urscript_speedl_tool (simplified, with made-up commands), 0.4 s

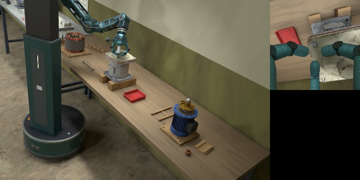R -11 729 1653, 0 100 0, 8 0 100, 26, tips 0 -21 136, 18 11 136, -19 11 137. Base. Camera 986, 7 51 86, 99 -13 0

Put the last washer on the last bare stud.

speedl(in_tool([-0.034, 0.034, -0.172, 0.13, -0.10, -0.29]), a=5)
rq_move(210)
set_thumb([0.000, 0.000, 0.000])
set_index([0.000, 0.000, 0.000])
set_middle([0.000, 0.000, 0.000])
set_base([0.000, 0.000, 0.000])
